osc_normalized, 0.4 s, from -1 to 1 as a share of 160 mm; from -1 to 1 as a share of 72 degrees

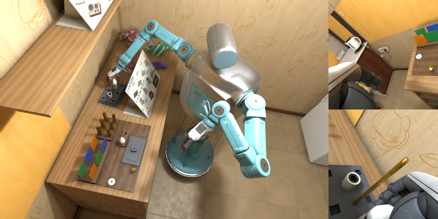R 359 -625 91, 0 0 -100, 91 -40 0, 29, tips 15 24 125, 24 67 126, 7 68 126. L 376 171 387, 0 0 -100, -100 0 0, 96, tips 15 12 123, 21 -106 124, 4 -106 125. Base. Camera 807 391 1271, -41 -41 -82, -77 63 7

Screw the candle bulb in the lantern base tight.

[0.002, -0.001, -0.002, 0.001, 0.006, -0.244, 0.75, 0.003, 0.064, -0.017, -0.005, -0.028, -0.010, -0.003, -0.028, -0.011, 0.000, 0.000, 0.000, 0.000, 0.000, 0.000, -1.00, 0.000, 0.000, 0.000, 0.000, 0.000, 0.000, 0.000, 0.000, 0.000, 0.000, 0.000, 0.000]
